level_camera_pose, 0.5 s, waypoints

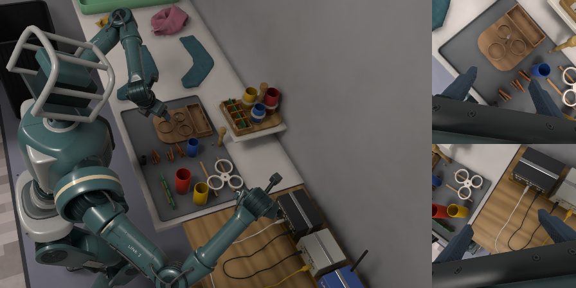R 249 1089 650, 19 86 47, 92 1 -39, 110. L -83 1157 1058, 25 88 41, 85 1 -53, 88. Base. Camera 1369, 9 78 62, 99 -11 0
R562772412519586547592501461110 L479789515525588541585501447088 B500500500

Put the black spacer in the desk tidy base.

R562772413519586547592501460110 L469824494518594529585500447043
